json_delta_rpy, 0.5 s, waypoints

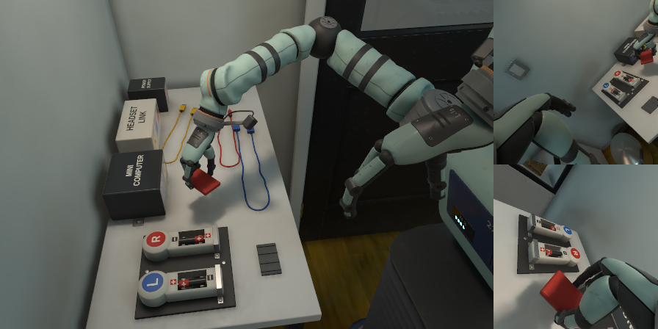R 619 -240 88, -2 0 -100, 78 63 -1, 28, tips 13 11 104, 12 64 105, 6 38 52. L 403 99 345, 0 0 -100, -100 0 0, 81, tips 13 10 103, 18 -89 104, 3 -90 105. Base. Camera 590 343 628, -9 -75 -66, -99 14 -2

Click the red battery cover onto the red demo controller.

{"right": {"position": {"x": 23.6, "y": 89.9, "z": -6.5}, "rotation": {"roll": 0.9, "pitch": 0.0, "yaw": 38.5}, "grip": 0.15, "thumb": {"thumb_x": 0.5, "thumb_y": 11.1, "thumb_z": -1.1}, "index": {"index_x": 1.3, "index_y": -11.7, "index_z": -1.9}, "middle": {"middle_x": 0.0, "middle_y": 0.0, "middle_z": -0.1}}, "left": {"position": {"x": 0.1, "y": 0.4, "z": -0.1}, "rotation": {"roll": -0.1, "pitch": 0.0, "yaw": 0.0}}, "base": {"forward": -0.1, "left": -0.1, "turn_left": 0.0}}
